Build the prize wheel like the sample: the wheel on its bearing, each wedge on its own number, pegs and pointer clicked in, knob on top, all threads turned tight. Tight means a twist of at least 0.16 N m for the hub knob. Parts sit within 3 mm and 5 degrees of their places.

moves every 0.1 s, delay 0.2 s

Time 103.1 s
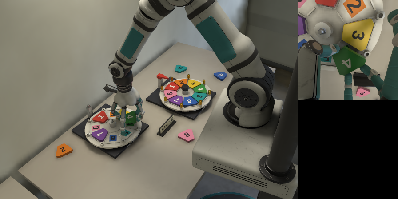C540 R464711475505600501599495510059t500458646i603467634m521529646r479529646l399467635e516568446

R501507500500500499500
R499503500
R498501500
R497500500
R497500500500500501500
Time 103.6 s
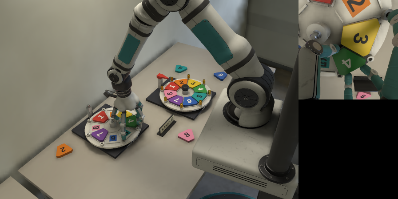C540 R463715475507600501599493510059t500458646i603467634m521529646r479529646l399467635e513570447

R499500500500500503500
R502500500500500504500
hold
hold
Rt500497500m501501500r499501500l498500499
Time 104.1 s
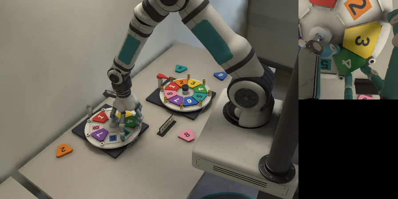C540 R463716475503600501599497510060t500459646i603467634m521530646r479530646l399467635e513570447

hold
hold
Rt500497500m501501500r499501500
Rt500498500m501501500r499501500l499499499
Rt500499500m501501500r499501500
Rm501502500r499502500
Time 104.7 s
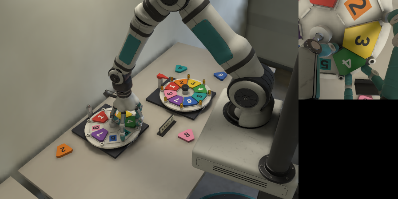C540 R462716475503600501599497510066t500455646i603467634m522531646r478531646l397467634e513570447

Rt500499500m502502500r498502500
Rm502502501r498502501
Rm502502501r498502501
Rm502502501r498502501
Rm502502500r498502500
hold
R501495501500499501500m501502500r499502500
R500490503500496501500m502502500r499502500
R498489509500486500500r499502500
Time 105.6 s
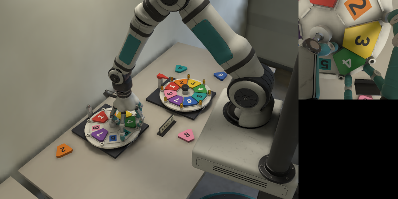C540 R462715475503600501599497510074t500454646i603467634m526536647r474536647l397466634e514569447

R495492516500475500500m502502500r498502500
R491496520500466500500m501502500r498502500
R487498522500461500500m501502500
R487500518500464500500m501502500r499502500
R490502513500471500500r499502500
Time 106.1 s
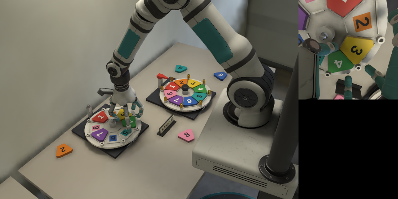C540 R458712484502600502582497557078t500454646i603467634m528538647r472538647l397466634e514571450

R494504507500484500500m502502500r499502500
R499505503r498502500
R502503502m502502500
R503501502m501502500r498502500
R503500502m501502500r499502500
